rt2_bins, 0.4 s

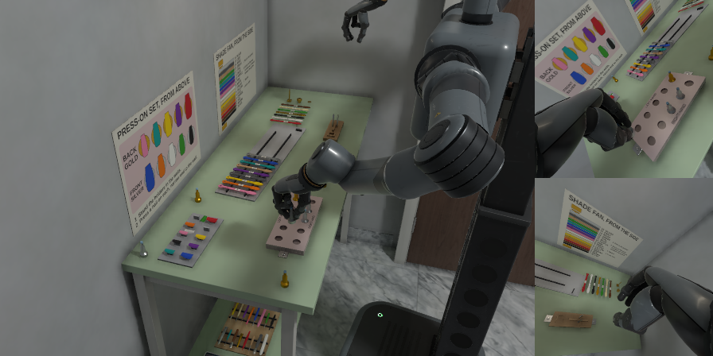R 436 -424 353, 0 0 -100, 97 -25 0, 22, tips 17 28 124, 25 66 125, 6 66 124, -13 40 66. L 344 281 115, 0 0 -100, -98 20 0, 2, tips 17 -37 123, 24 -56 124, 6 -56 125, -14 -42 57. Base. Camera -5 1107 790, 38 -75 -54, -89 -45 0

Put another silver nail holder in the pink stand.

0 128 128 128 128 128 128 197 128 128 128 128 128 128 128 128 128 128 128 128 117 119 98 128 128 128 255 128 128 128 128 128 128 128 129 128 128 128 128 128 128 128
